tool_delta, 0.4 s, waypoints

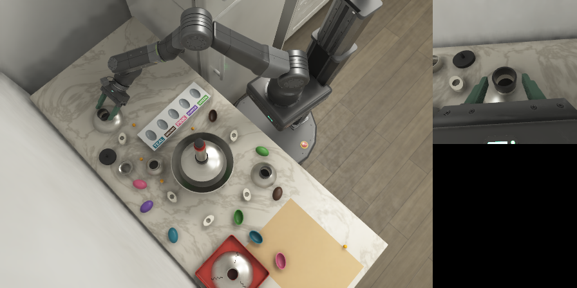R -465 1207 514, -56 55 -62, -74 0 67, 65. Camera 1266, 0 96 30, 100 0 0

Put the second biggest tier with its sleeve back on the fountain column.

R492499516499500499499
